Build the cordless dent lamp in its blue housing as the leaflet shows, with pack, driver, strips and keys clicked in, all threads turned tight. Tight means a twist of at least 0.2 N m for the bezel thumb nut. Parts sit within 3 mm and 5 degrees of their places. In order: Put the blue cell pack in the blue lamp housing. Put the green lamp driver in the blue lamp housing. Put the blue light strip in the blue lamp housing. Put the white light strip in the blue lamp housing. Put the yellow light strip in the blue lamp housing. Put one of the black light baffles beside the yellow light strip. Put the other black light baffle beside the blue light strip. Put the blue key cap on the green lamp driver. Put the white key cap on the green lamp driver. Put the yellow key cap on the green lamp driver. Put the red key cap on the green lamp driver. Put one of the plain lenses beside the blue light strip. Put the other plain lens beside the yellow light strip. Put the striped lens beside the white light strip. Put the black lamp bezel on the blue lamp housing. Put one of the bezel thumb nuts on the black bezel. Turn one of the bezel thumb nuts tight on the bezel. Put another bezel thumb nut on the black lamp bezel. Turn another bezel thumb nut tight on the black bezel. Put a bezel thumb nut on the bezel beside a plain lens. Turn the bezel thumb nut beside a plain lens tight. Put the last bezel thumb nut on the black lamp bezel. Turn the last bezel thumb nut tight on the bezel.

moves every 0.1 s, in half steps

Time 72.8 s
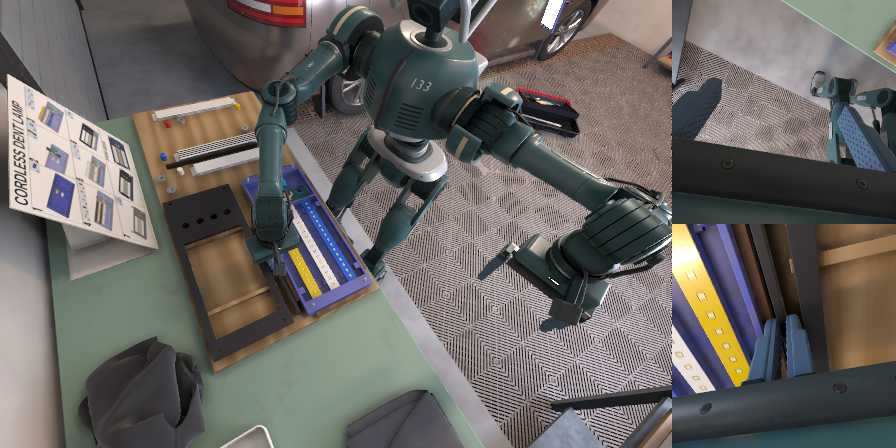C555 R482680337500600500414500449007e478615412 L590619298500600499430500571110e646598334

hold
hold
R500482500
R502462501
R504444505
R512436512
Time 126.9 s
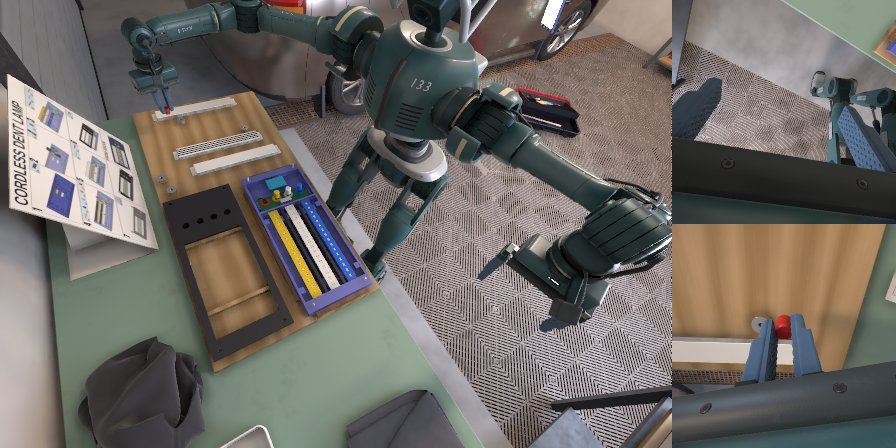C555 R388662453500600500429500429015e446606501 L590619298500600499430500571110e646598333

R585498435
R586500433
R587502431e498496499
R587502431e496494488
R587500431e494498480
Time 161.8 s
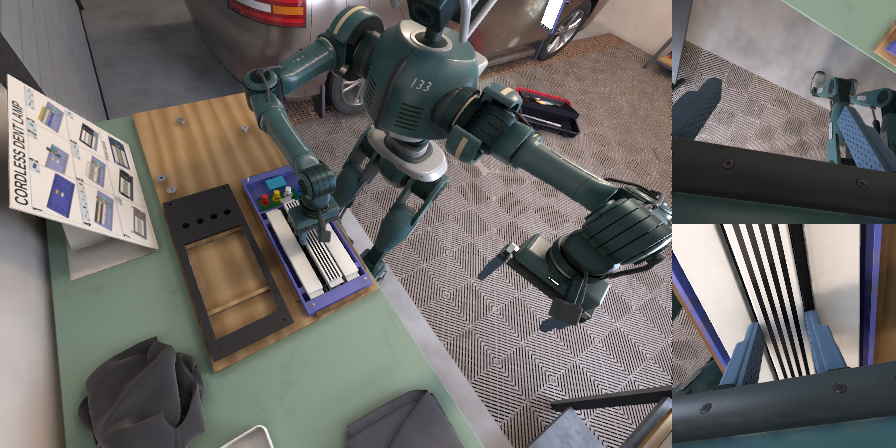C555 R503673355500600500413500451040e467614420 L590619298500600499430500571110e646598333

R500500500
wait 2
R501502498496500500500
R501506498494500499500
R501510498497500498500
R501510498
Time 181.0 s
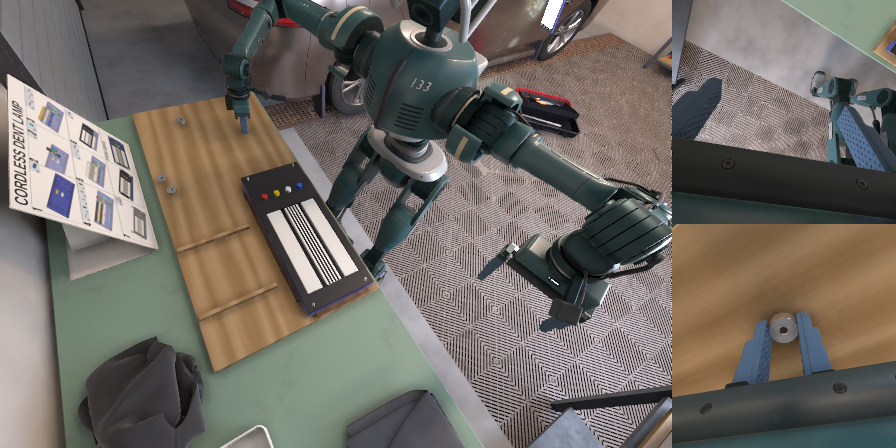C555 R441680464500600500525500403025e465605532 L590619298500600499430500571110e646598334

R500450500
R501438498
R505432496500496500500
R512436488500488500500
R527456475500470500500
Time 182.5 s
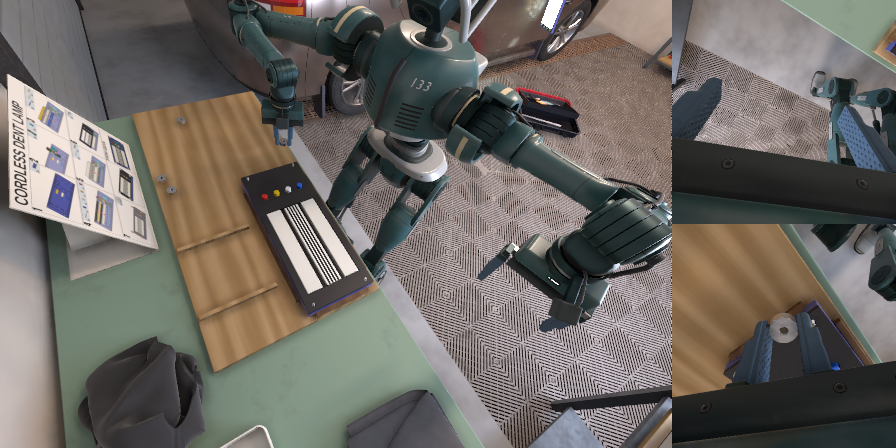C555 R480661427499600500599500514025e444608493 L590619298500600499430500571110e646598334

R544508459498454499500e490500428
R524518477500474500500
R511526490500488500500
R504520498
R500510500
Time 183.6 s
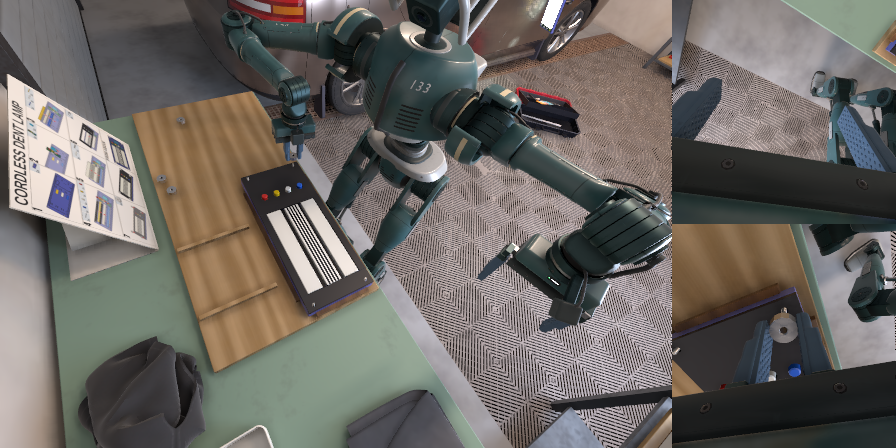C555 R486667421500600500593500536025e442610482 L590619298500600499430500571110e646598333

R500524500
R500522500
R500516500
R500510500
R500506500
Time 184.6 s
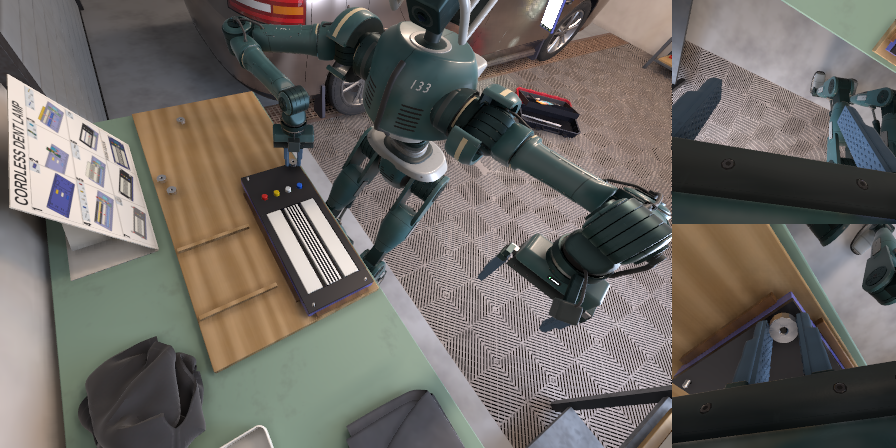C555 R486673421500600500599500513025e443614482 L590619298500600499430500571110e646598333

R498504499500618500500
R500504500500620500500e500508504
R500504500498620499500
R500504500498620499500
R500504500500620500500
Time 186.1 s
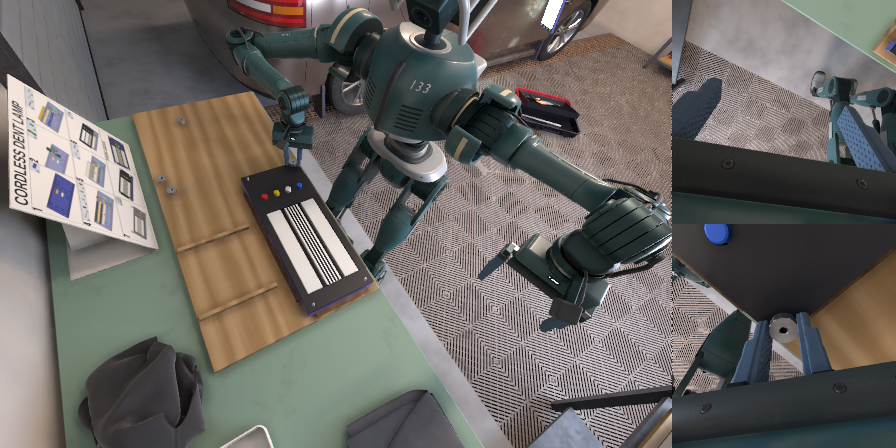C555 R486673422500600500400500502025e444622484 L590619298500600499430500571110e646598333

R501504498500620500500
R501504498500620500500
R501504498500618500500e502510501
R501504498500618500500
R501504498499620502500
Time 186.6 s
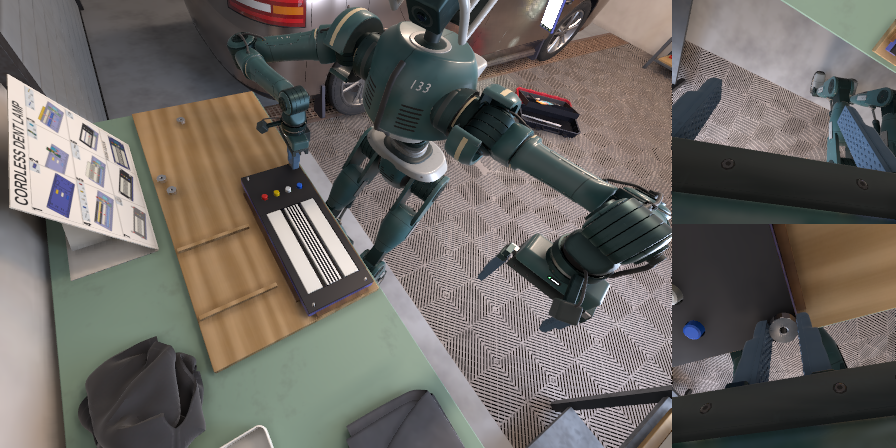C555 R486673422500600500466500594025e444625484 L590619298500600499430500571110e646598333

R501504498499620502500
R499504497498620499500e502510504
R498504499498612499500
R500504500500570500500
R500504500500526500500
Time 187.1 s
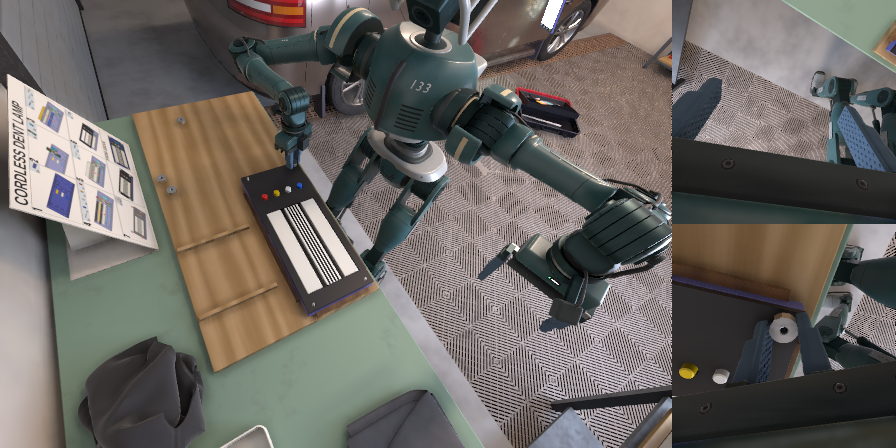C555 R486673421500600500557500582025e445628484 L590619298500600499430500571110e646598333

hold
hold
R500502500500452500510
R500502500500404500506
R498500499500384500500
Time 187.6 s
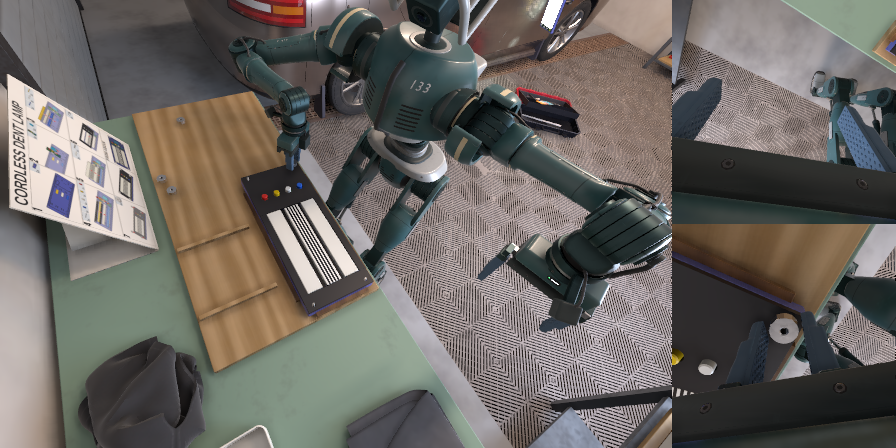C555 R486674421500600500528500596032e445627484 L590619298500600499430500571110e646598333

R500498500500382500500e494482501
R499500502500382500500
R499500502500382500500
R500500500500384500500
R500500500500384500500
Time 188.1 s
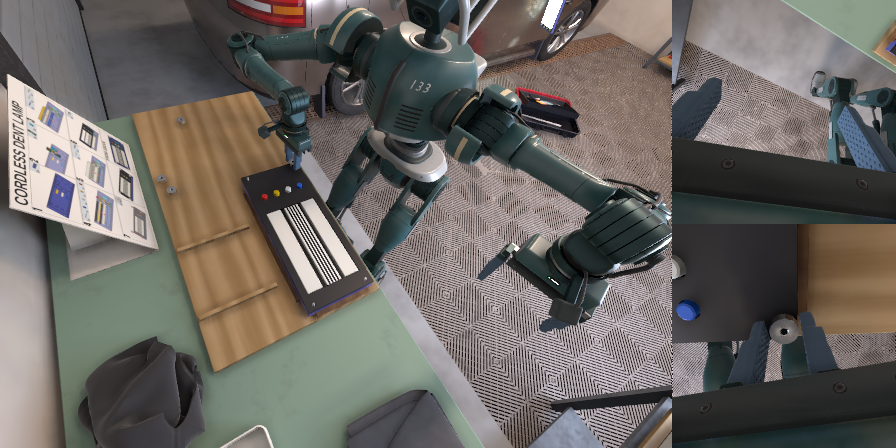C555 R486673421500600500435500576031e444624484 L590619298500600499430500571110e646598333

R500500500500384500500
R500500500500382500500e498482496
R500500500500382500500
R500500500500382500500
R500500500500384500500
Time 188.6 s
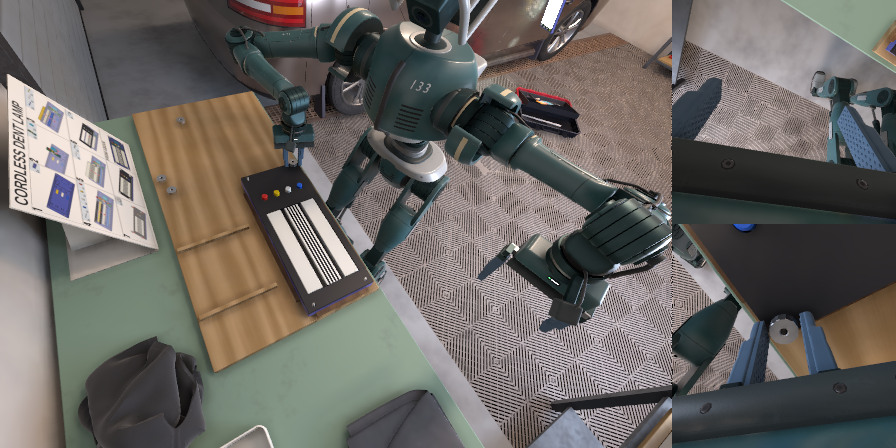C555 R486673422500600499406500467031e444620484 L590619298500600499430500571110e646598333

R500500500500384500500
R500500500500382500500
R500500500502382501500
R500500500502382501500e497488498
R500500500500382500500
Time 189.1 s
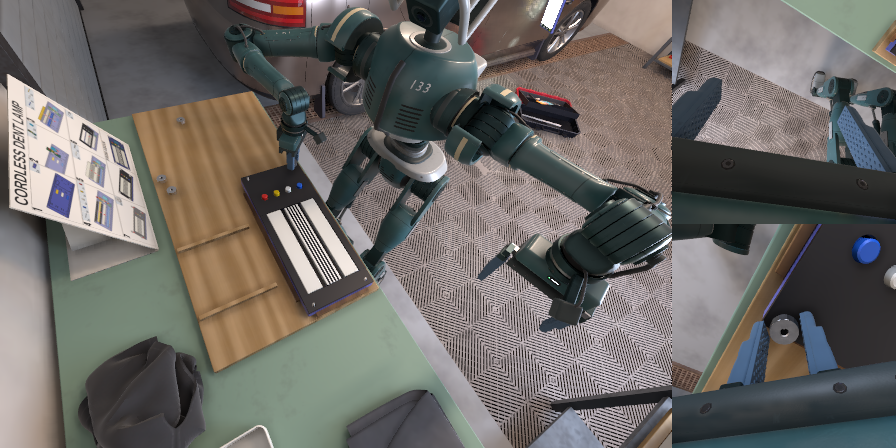C555 R486673422500600500475499403031e443618483 L590619298500600499430500571110e646598333

R498500499500382500500
R500500500500382500500
R500500500502384501500e497488498
R500500500502382501500
R500500500500382500500
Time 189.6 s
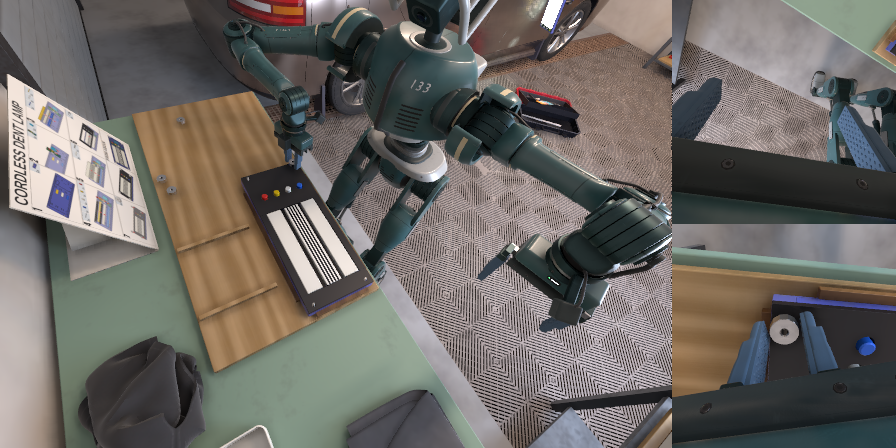C555 R486673421500600500581500442031e443616483 L590619298500600499430500571110e646598333

R500500500500382500500
R500500500502384501500
R500500500502400501490e498488496
R500500500500480500500
R500500500500568500500
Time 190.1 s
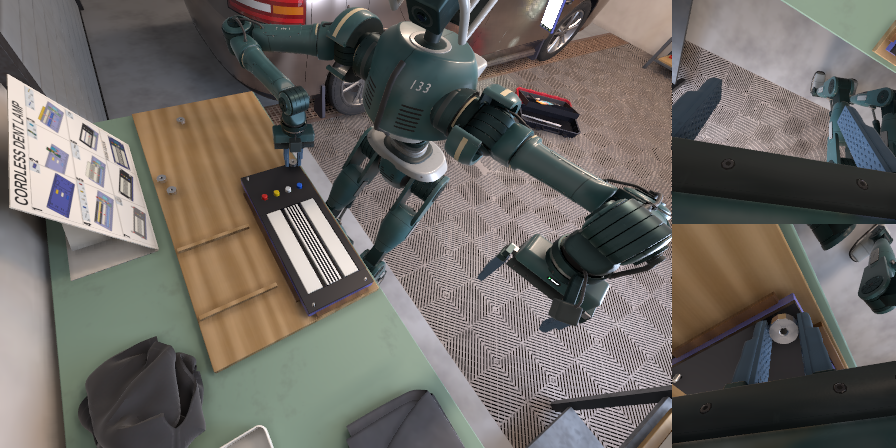C555 R486673421500600499597500523026e442614483 L590619298500600499430500571110e646598333

R500500500500610500500
R500500500500618500500
R500500500498618499500e502502501
R500500500498618499500
R500500500500618500500
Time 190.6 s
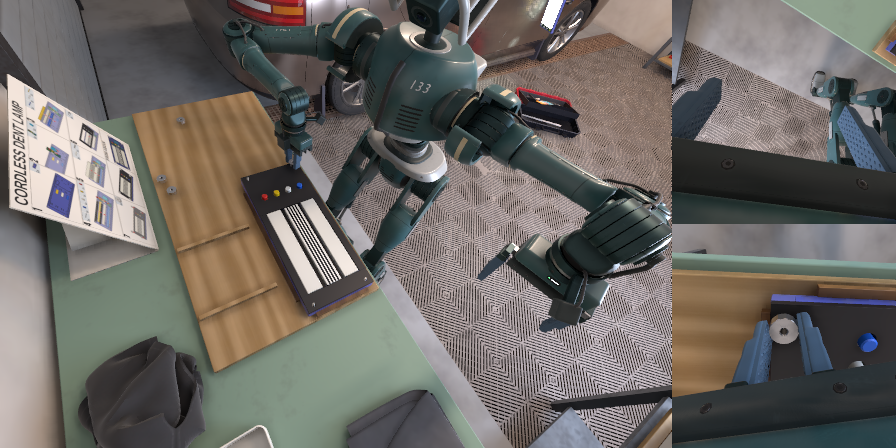C555 R486673421500600500563500422025e443616483 L590619298500600499430500571110e646598333

R500500500500620500500
R500500500498618499500
R500500500498618499500
R501500498500620500500
R501500498500618500500
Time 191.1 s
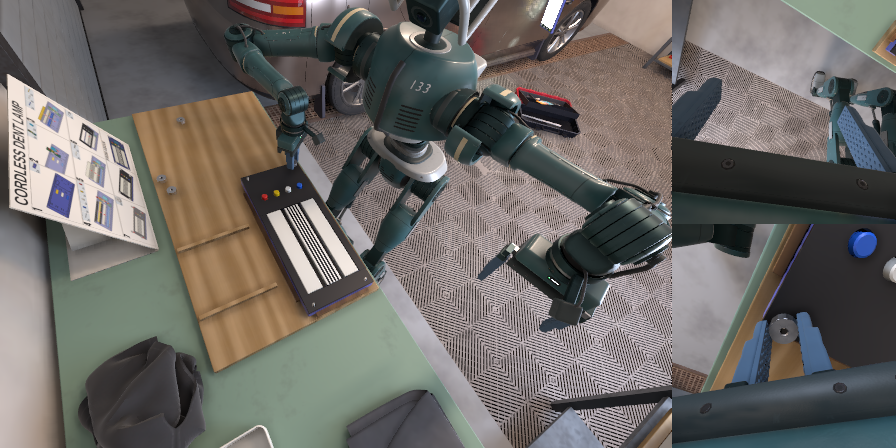C555 R486673422500600500459500409025e443619483 L590619298500600499430500571110e646598333

R501500498499618502500e499504502
R501500498499618502500
R501500498497618501500
R501500498498620499500
R501500498500620500500
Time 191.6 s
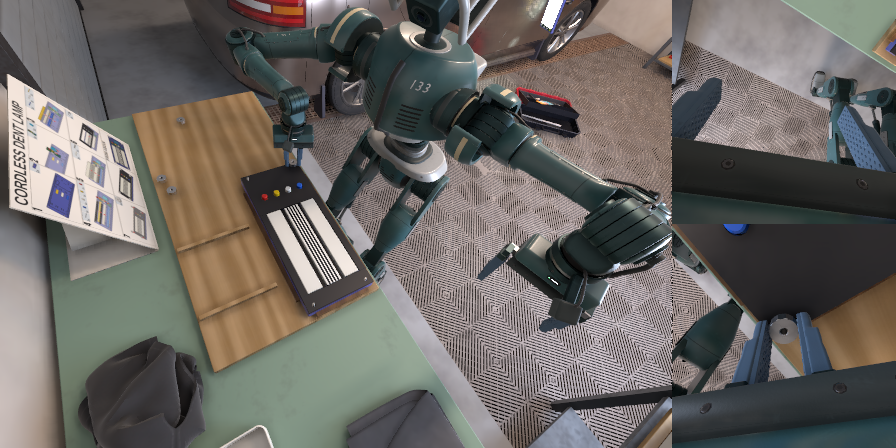C555 R486674422500600500400500496025e444622484 L590619298500600499430500571110e646598333

R501500498500618500500
R501500498500618500500e500504500
R501500498499618502500
R500500500499618502500
R500500500500620500500
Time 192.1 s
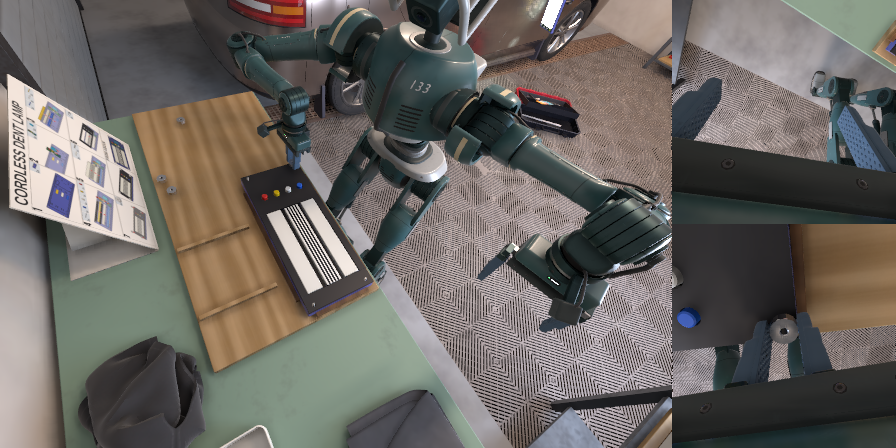C555 R486674422500600500451500587025e444624484 L590619298500600499430500571110e646598333

R500500500500618500500
R500500500500618500500
R500500500500620500500
R500500500500612500500e502506501
R500500500500570500500
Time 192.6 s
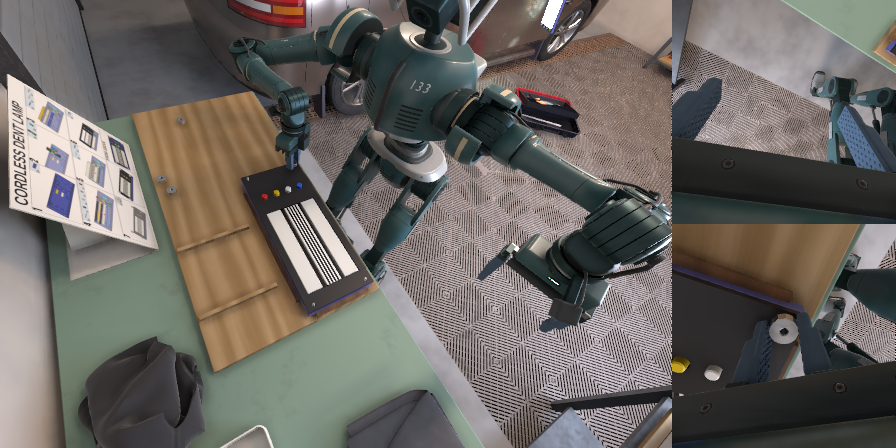C555 R486674421500600500554500584025e445628484 L590619298500600499430500571110e646598333

R500500500500526500500
hold
hold
R500500500500450500510
R500500500500400500505
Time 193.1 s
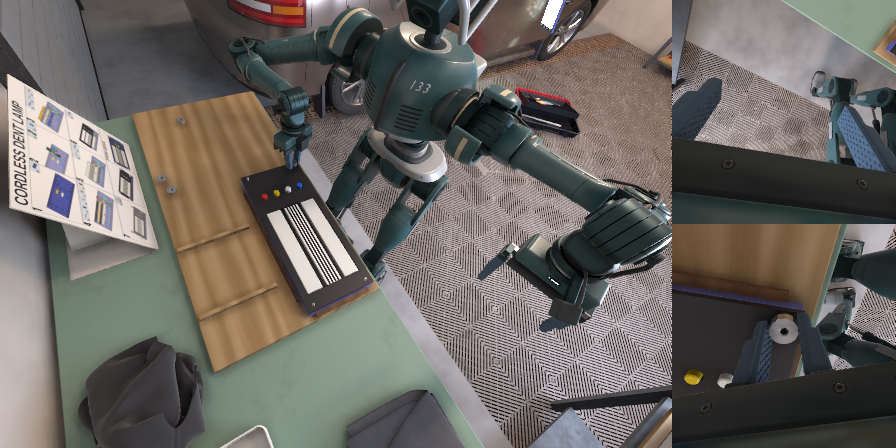C555 R486674421500600500552500585027e445627484 L590619298500600499430500571110e646598333

R500500500500382500500
R500500500500380500500
R500500500500380500500e496484500
R500500500500380500500
R500500500500380500500
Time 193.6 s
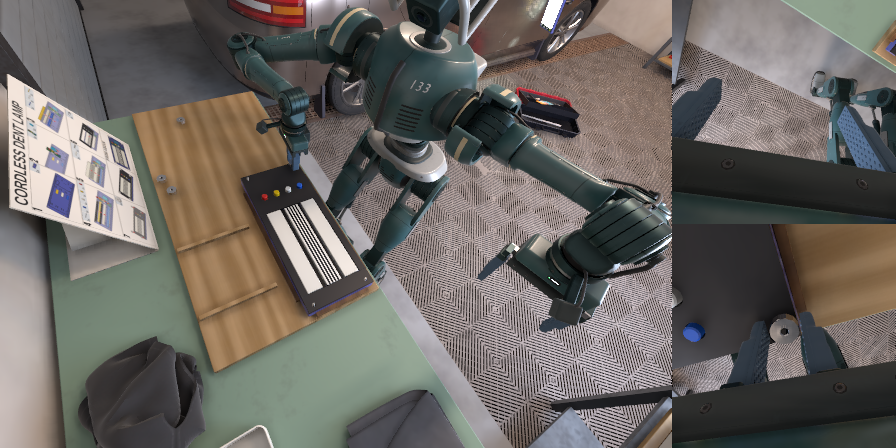C555 R486674421500600500447500585030e444624483 L590619298500600499430500571110e646598333

R500500500500380500500
R500500500500380500500
R500500500500380500500e495486504
R500500500500380500500
R500500500500380500500
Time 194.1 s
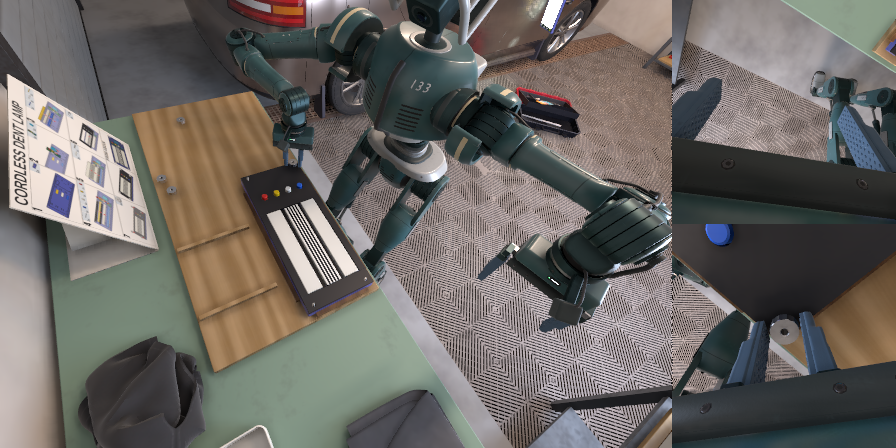C555 R486674421500600500401500490030e444621483 L590619298500600499430500571110e646598333

R500500500500380500500
R500500500500380500500
R500500500500380500500e498482496
R500498500500382500500
R500498500502380501500
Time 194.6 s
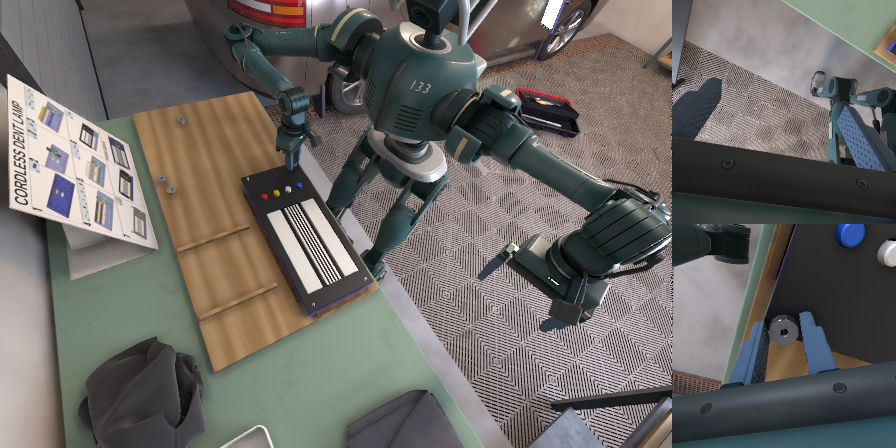C555 R486674421500600499465499406030e443618483 L590619298500600499430500571110e646598333

R500500500502380501500
R498500499501380498500
R498500499501382498500
R500500500500380500500
R502500501500380500500e499488497
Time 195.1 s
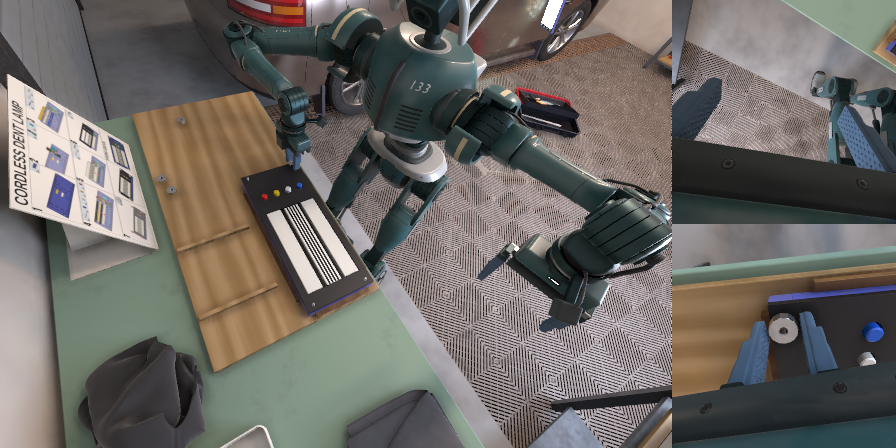C555 R486674421500600499569499428030e443617483 L590619298500600499430500571110e646598333

R500500500500380500500
R500500500500380500500
R500500500502380501500
R500500500500396500491e499490497
R500500500500480500500
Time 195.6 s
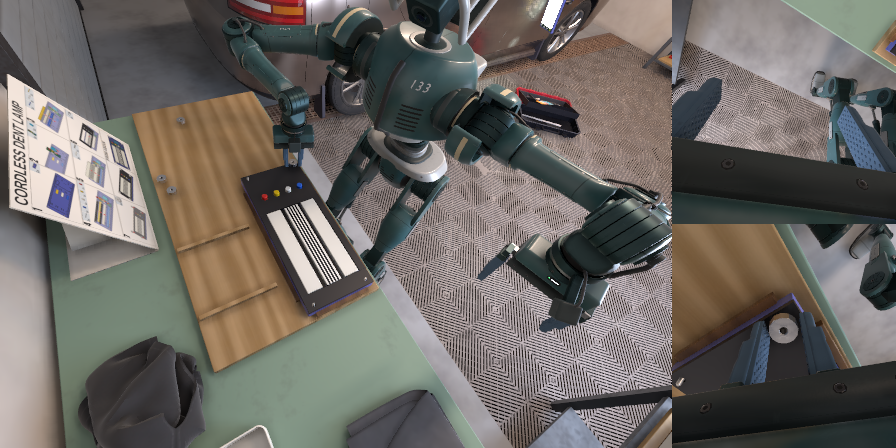C555 R486674421500600500596500526026e442614483 L590619298500600499430500571110e646598333

R499500502500570500500
R499500502500612500500
R500500500500618500495
R500500500500618500500e500504500
R500500500500620500500
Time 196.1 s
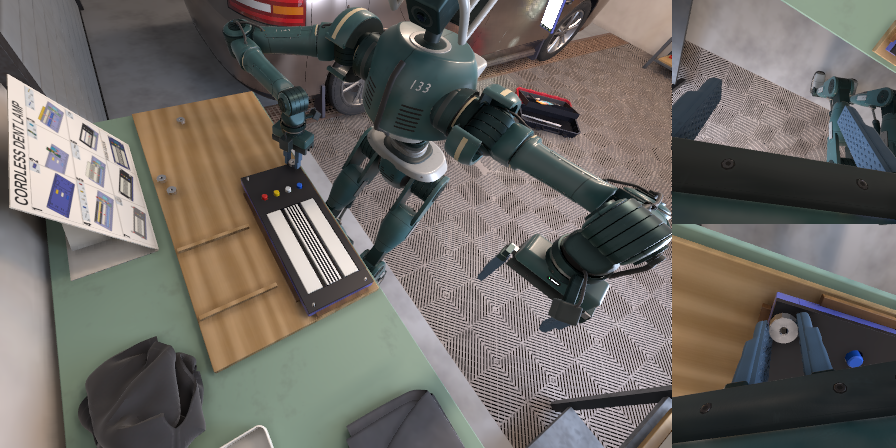C555 R486674421500600500581500442025e443616483 L590619298500600499430500571110e646598333

R502500501500620500500
R502500501500620500500
R502500501500620500500
R502500501500620500500
R503500499500620500500e500504500
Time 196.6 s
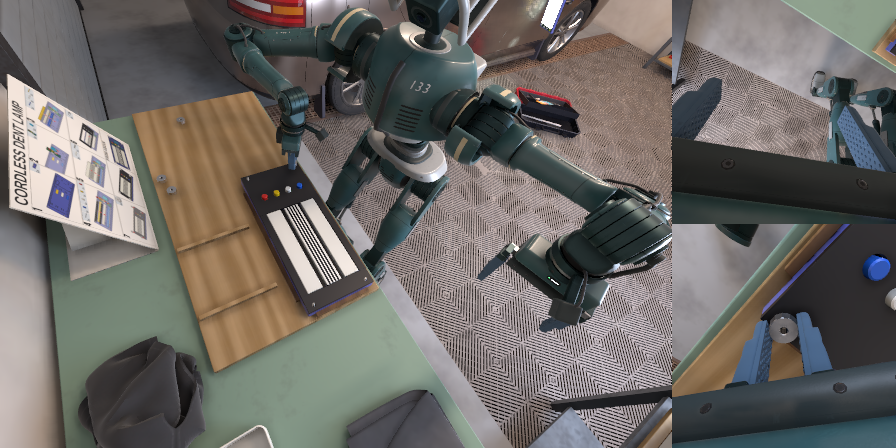C555 R486674422500600500483500401025e443619483 L590619298500600499430500571110e646598333

R501500498500620500500
R501500498500620500500
R501500498500620500500
R501500498497620501500
R501500498497618501500
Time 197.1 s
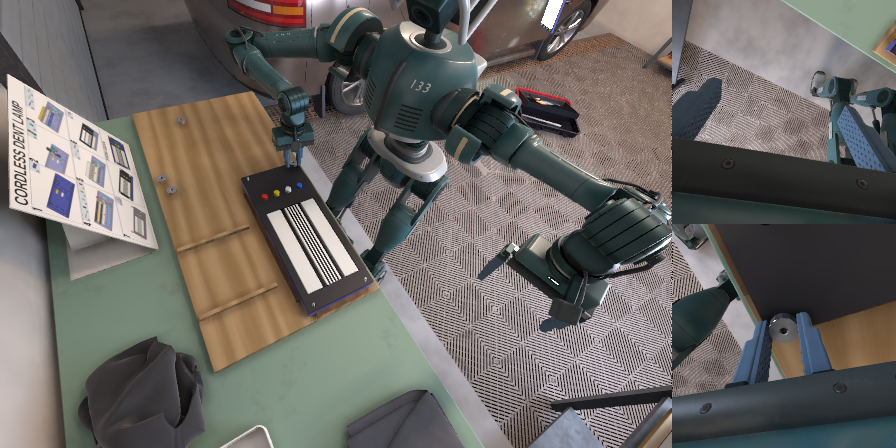C555 R486674422500600500408500461025e444621484 L590619298500600499430500571110e646598333

R501500498500620500500e500506500
R499500497500620500500
R499500497500620500500
R499500497500620500500
R499500497499620502500
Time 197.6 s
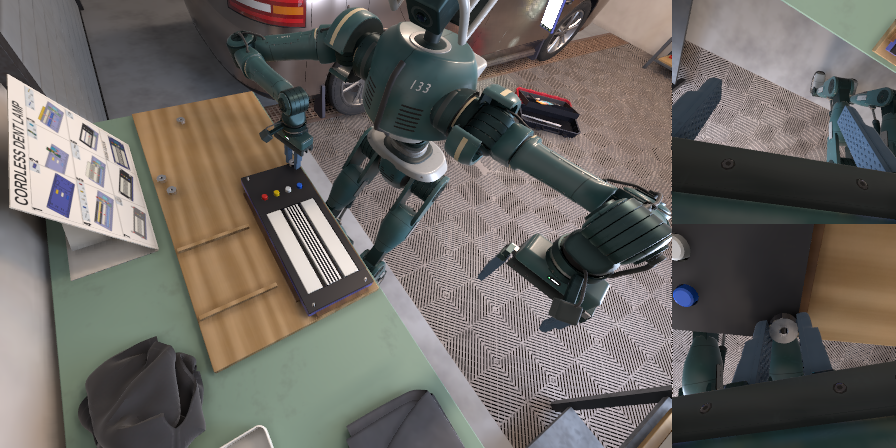C555 R486674422500600500432500573025e444624484 L590619298500600499430500571110e646598333

R498500499499620502500
R498500499499620502500e502506501
R498500499500620500500
R498500499500620500500
R498500499500612500500
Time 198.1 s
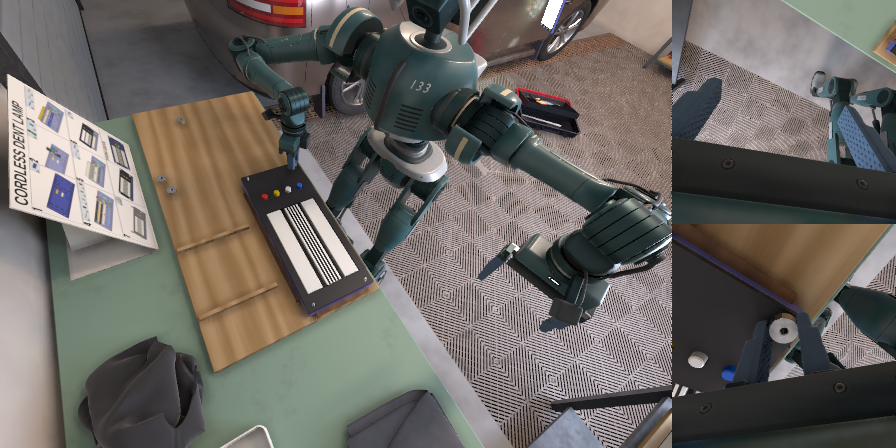C555 R486674421500600500536500593025e445627484 L590619298500600499430500571110e646598333

R498500499500570500500
R500500500500526500500
hold
hold
R500500500499450502510
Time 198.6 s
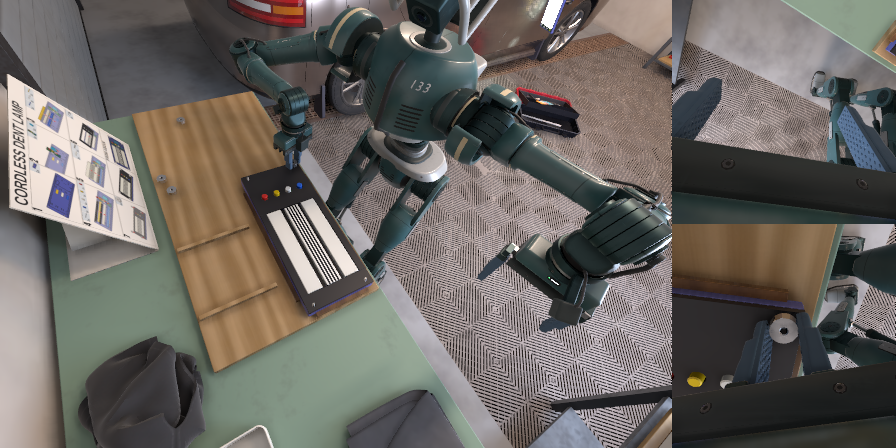C555 R486674421500600500563500577025e445628484 L590619298500600499430500571110e646598333

R500500500500400500506
R500500500500382500500e494484501
R498500499500382500500
R499500502500380500500
R500500500500380500500
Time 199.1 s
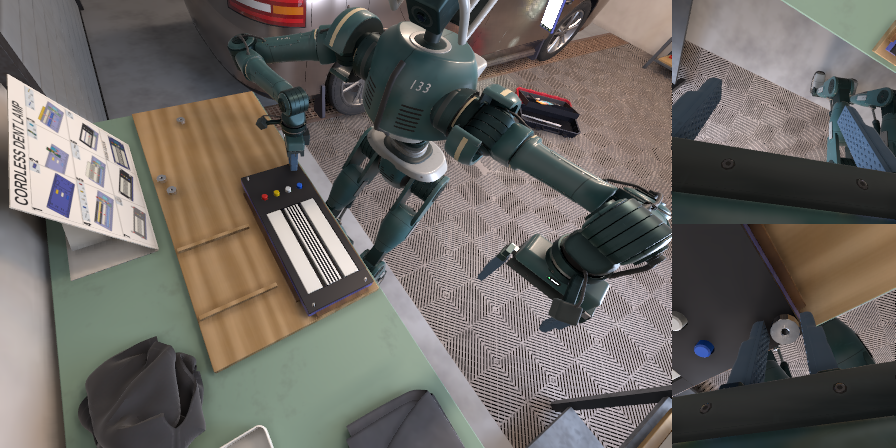C555 R486674421500600500467500594031e445625484 L590619298500600499430500571110e646598333

R500500500500380500500e496484500
R500500500500380500500
R500500500500380500500
R500500500500380500500
R500500500500382500500
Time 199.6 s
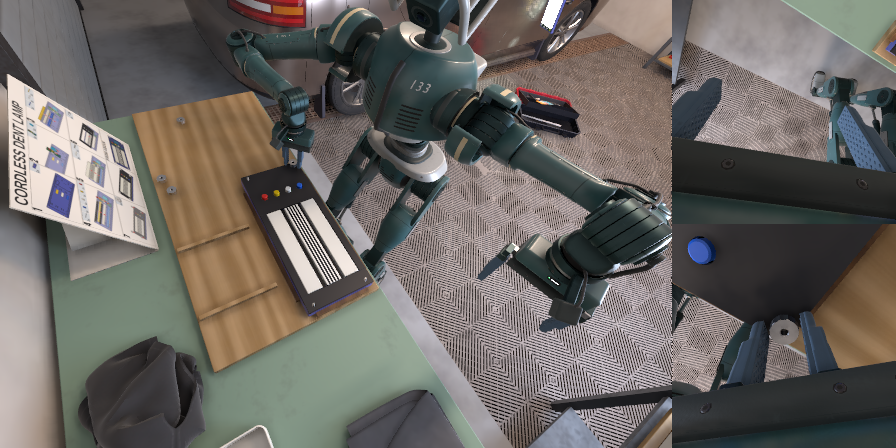C555 R486674421500600500403500523031e444622484 L590619298500600499430500571110e646598333

R500500500500382500500
R500500500500380500500e498482496
R500500500500380500500
R500500500500380500500
R500500500500382500500
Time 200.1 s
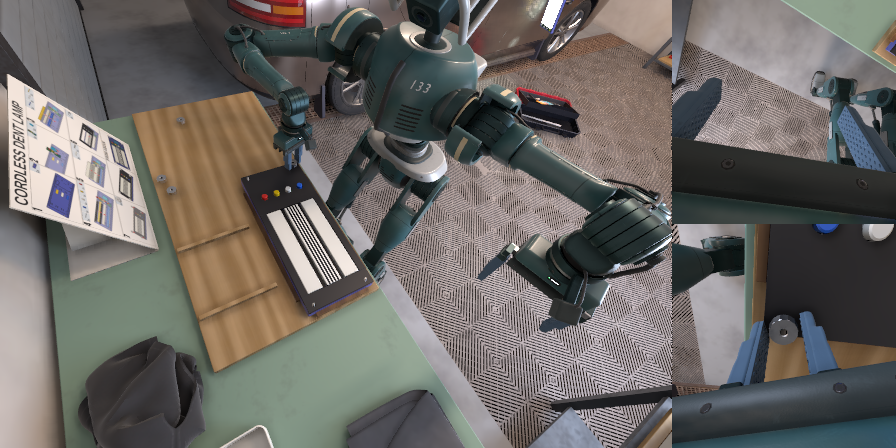C555 R486674421500600499445499416031e443619483 L590619298500600499430500571110e646598333

R500500500500380500500
R500500500500380500500
R500500500502380501500
R500500500502380501500e496482495
R500500500500380500500
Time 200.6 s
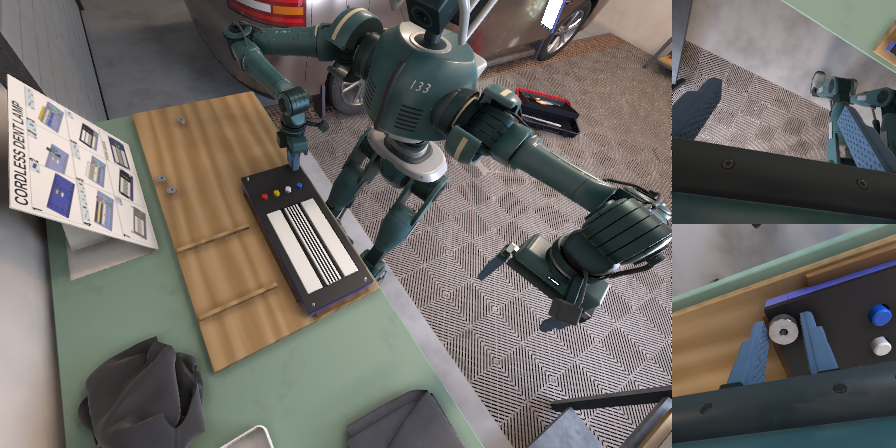C555 R486674421500600500551500414031e443616483 L590619298500600499430500571110e646598333

R500498500500382500500
R500500500500382500500
R500500500502380501500
R500500500502380501500
R500500500500396500490
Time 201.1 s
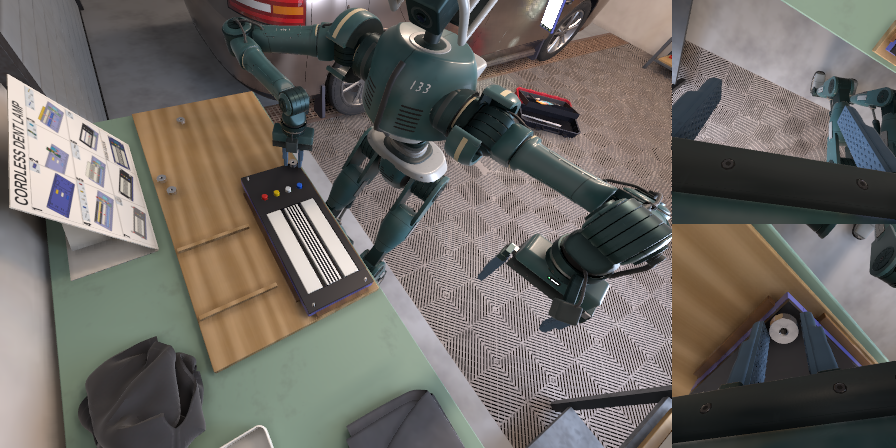C555 R486674421500600500600500507031e442614483 L590619298500600499430500571110e646598333

R500500500500480500500
R500500500500568500500e499500502
R500500500500612500500
R500500500500620500500
R500500500500620500496
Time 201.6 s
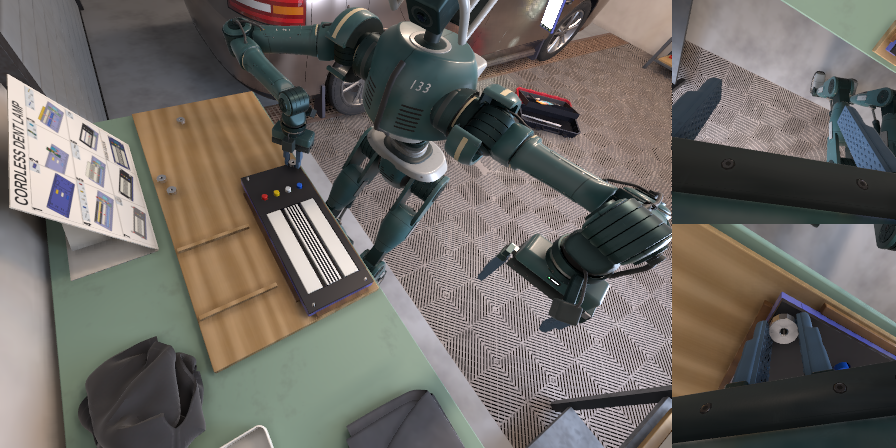C555 R486674421500600500592500460025e443615483 L590619298500600499430500571110e646598333

R500500500500620500500
R500500500498620499500e502502501
R500500500498620499500
R500500500500620500500
R500500500500618500500
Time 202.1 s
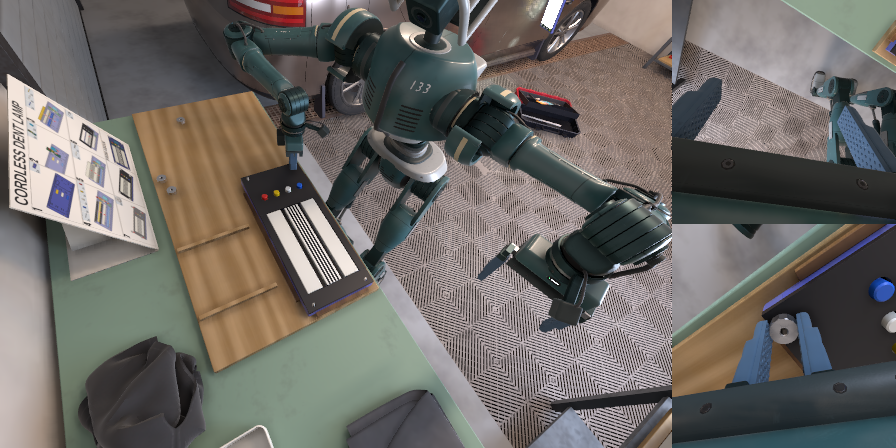C555 R486674421500600500504500400025e443617483 L590619298500600499430500571110e646598333

R500500500500620500500
R500500500500620500500
R500500500500620500500
R501500498500620500500
R501500498500620500500e500502500
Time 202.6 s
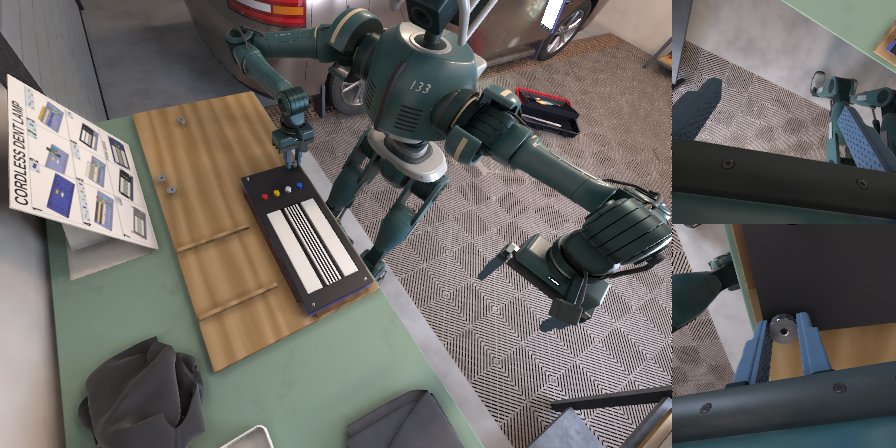C555 R486674422500600500412500452025e444621484 L590619298500600499430500571110e646598333

R501500498499620502500
R500500500499620502500
R500500500500620500500
R500500500500620500500
R500500500500620500500
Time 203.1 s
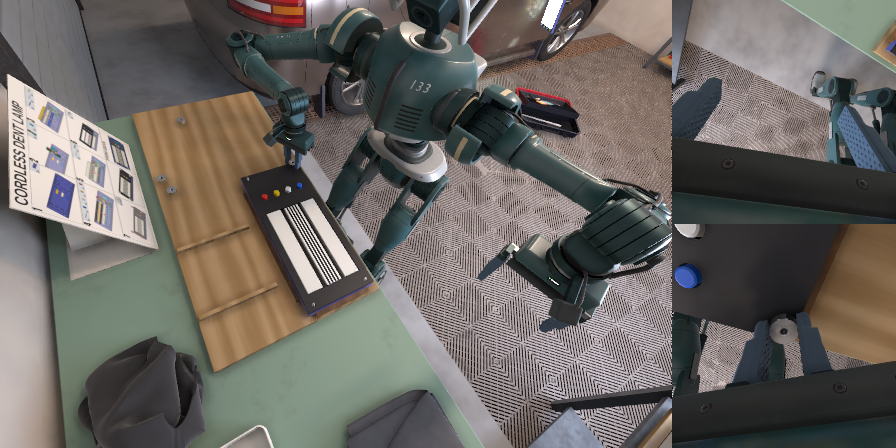C555 R486674422500600500418500557025e444623484 L590619298500600499430500571110e646598333

R500500500500620500500
R500500500499618502500e502508501
R500500500499618502500
R500500500500620500500
R500500500500620500500
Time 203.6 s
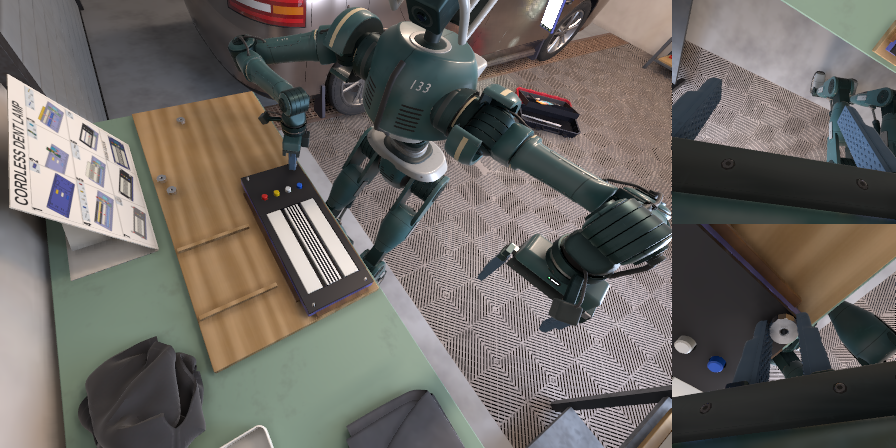C555 R486674421500600500515500599025e445627484 L590619298500600499430500571110e646598333

R500500500500612500500
R500500500500570500500
R500500500500526500500e497494501
hold
hold
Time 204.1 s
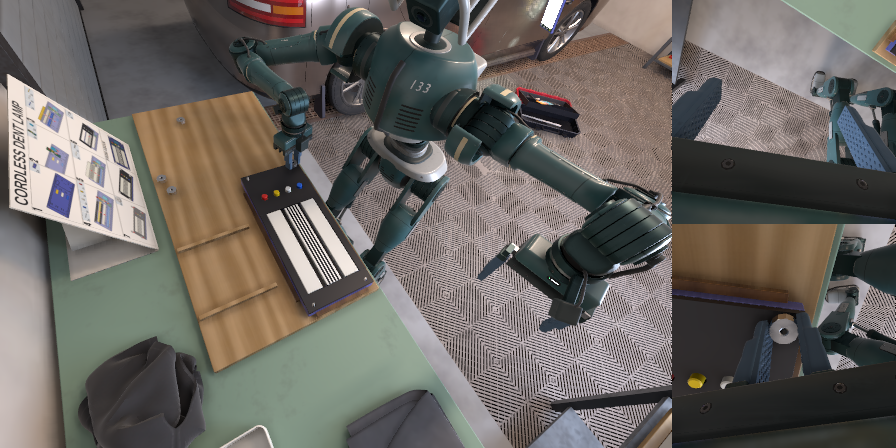C555 R486674421500600500564500577024e445628484 L590619298500600499430500571110e646598333

R500500500500452500510
R500500500500406500506
R500500500500388500500
R500500500500388500500
R500500500500388500500
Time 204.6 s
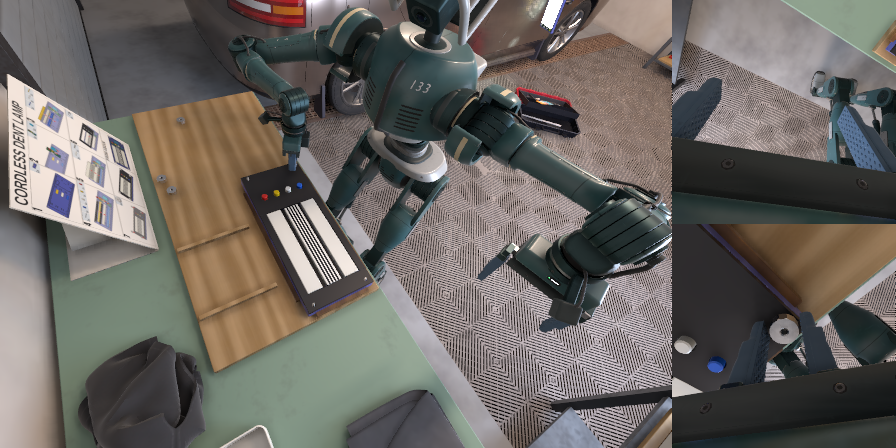C555 R486674421500600500493500600030e445626484 L590619298500600499430500571110e646598333

R500500500500386500500
R500500500500386500500e497482498
R500500500500386500500
R500500500500388500500
R500500500500388500500
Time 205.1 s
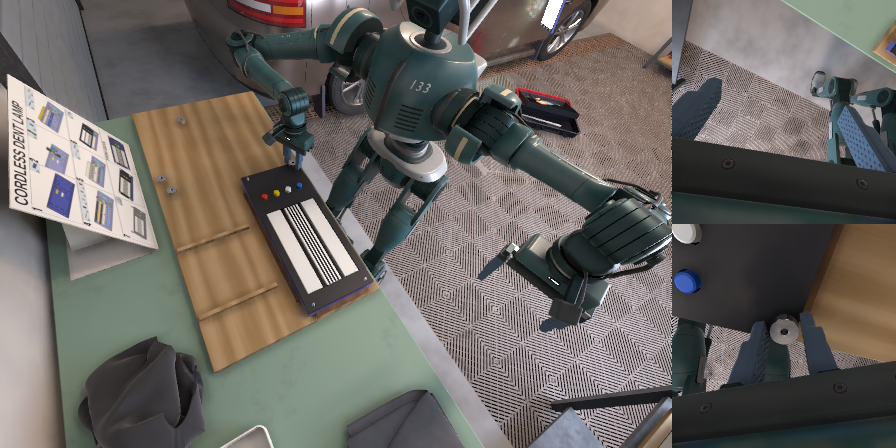C555 R486674421500600499410500543030e444623484 L590619298500600499430500571110e646598333

R500500500500388500500
R500500500500386500500
R500500500500386500500
R500500500500388500500e498482496
R500500500500386500500
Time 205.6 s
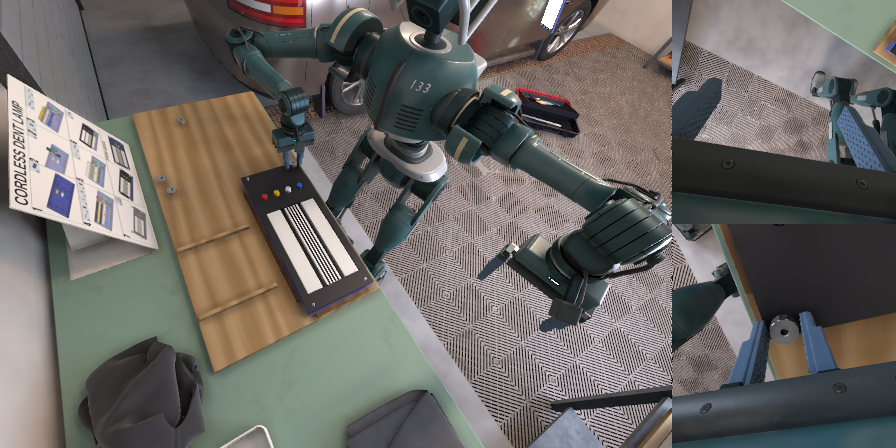C555 R486674421500600499418500443030e443620484 L590619298500600499430500571110e646598333

R498498499500386500500
R500500500500386500500
R500500500502388501500
R500500500502388501500
R500500500500388500500
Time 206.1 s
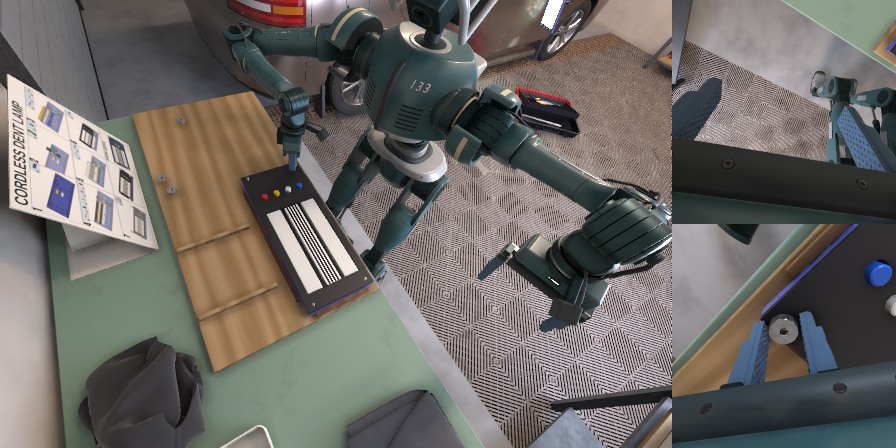C555 R486674421500600500509500400030e443618483 L590619298500600499430500571110e646598333

R500500500500386500500e497486501
R500500500500386500500
R500500500500386500500
R500500500500402500470
R500500500500482500500
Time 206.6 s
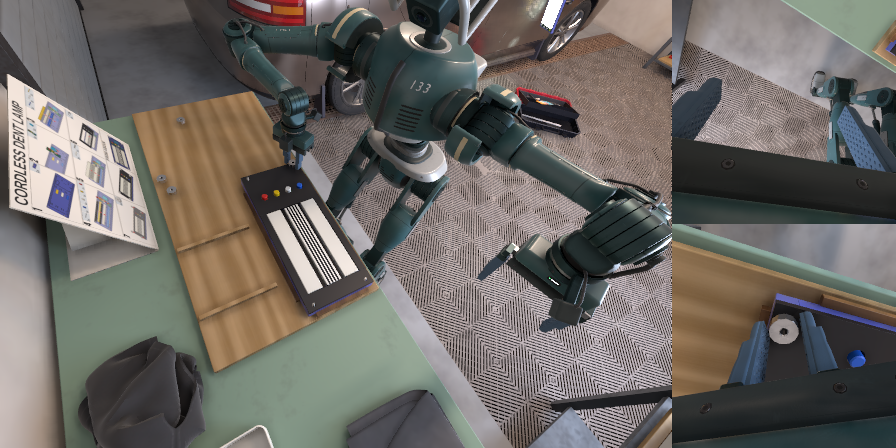C555 R486674421500600499589499455027e443615483 L590619298500600499430500571110e646598333

R500500500500568500500
R500500500500608500500e501504498
R500500500500616500500
R500500500500618500500
R500500500500618500500
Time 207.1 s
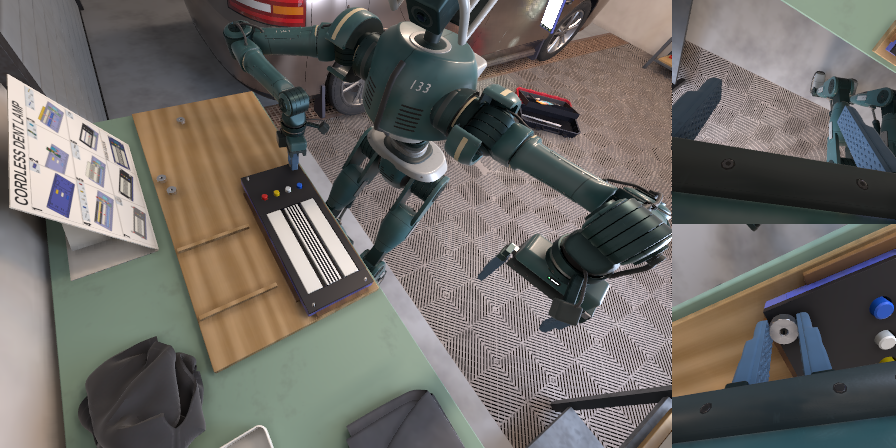C555 R486674421500600499523500403025e443617483 L590619298500600499430500571110e646598333

R500500500500616500500
R500500500500616500500
R500500500498616499500e503502499
R500500500498616499500
R500500500500616500500
